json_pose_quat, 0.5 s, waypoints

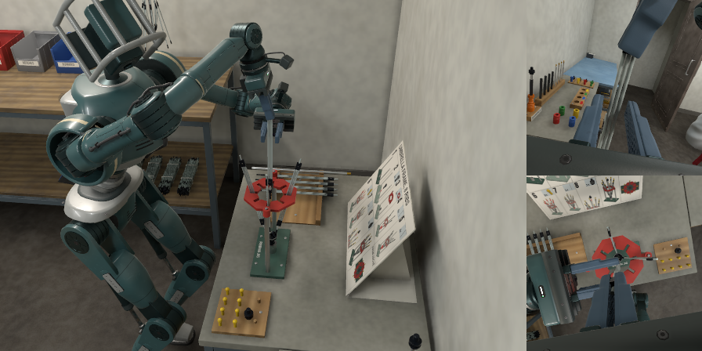R 473 -4 483, 26 2 -97, 17 -98 2, 4. L 473 -1 411, 17 -99 0, -99 -17 1, 26. Base. Camera 828 -1162 1149, -25 78 -58, 95 30 -2
{"right": {"position": [0.473, -0.004, 0.483], "rotation": [0.001, -0.987, -0.088, -0.131], "gripper": 0.004}, "left": {"position": [0.473, -0.001, 0.411], "rotation": [0.460, 0.543, -0.451, 0.539], "gripper": 0.026}, "base": [0.000, 0.000, 0.000]}

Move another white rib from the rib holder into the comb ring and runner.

{"right": {"rotation": [0.000, -0.987, -0.088, -0.132], "gripper": 0.000}, "left": {"position": [0.470, 0.092, 0.402], "rotation": [0.441, 0.581, -0.430, 0.532], "gripper": 0.021}}
